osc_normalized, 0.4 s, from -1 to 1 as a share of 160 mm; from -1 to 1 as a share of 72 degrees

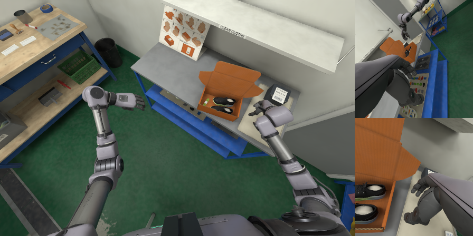R 451 -504 140, 17 13 -98, 64 -77 1, 54, tips 15 12 124, 24 81 125, 5 81 125, -14 81 121, -35 81 110. L 544 182 167, 12 -19 -97, 10 98 -17, 52, tips 15 -13 125, 24 -80 126, 5 -80 126, -14 -80 122, -35 -80 109. Base. Head -8 69. Camera 215 -8 788, 36 -5 -93, -14 -99 0

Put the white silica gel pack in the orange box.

[-0.413, -0.474, -0.072, -0.012, 0.084, -0.554, -0.13, 0.000, 0.000, 0.000, 0.000, 0.000, 0.000, 0.000, 0.000, 0.000, 0.000, 0.000, 0.000, 0.000, 0.000, 0.000, 0.000, 0.000, 0.000, 0.000, 0.000, 0.000, -0.09, 0.000, 0.000, 0.000, 0.000, 0.000, 0.000, 0.000, 0.000, 0.000, 0.000, 0.000, 0.000, 0.000, 0.000, 0.000, 0.000, 0.000, 0.000, 0.000, 0.000]
